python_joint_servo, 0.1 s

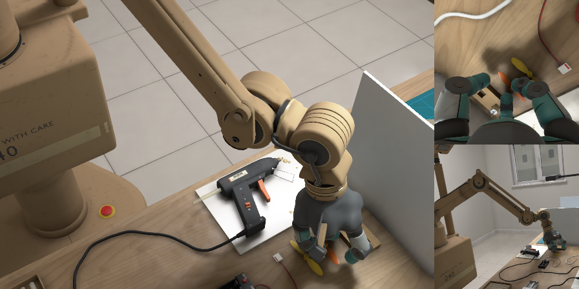R joints -31 65 135 -5 75 -161, 660 357 775, 27 7 -96, -94 -20 -27, 32, tips 0 -40 120, 17 10 119, -17 10 119. Torso joints 74. Camera 893 -1 1473, -55 34 -76, 52 85 0
arm.servo_j([-0.540, 1.134, 2.361, -0.082, 1.305, -2.803])
arm.gripper.move(0.032)
arm.move_thumb(0.000, -0.040, 0.120)
arm.move_index(0.017, 0.010, 0.119)
arm.move_middle(-0.017, 0.010, 0.119)
torso.move(0.074)

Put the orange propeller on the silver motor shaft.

arm.servo_j([-0.539, 1.135, 2.363, -0.081, 1.305, -2.804])
arm.gripper.move(0.030)
arm.move_index(0.015, 0.009, 0.119)
arm.move_middle(-0.015, 0.009, 0.119)
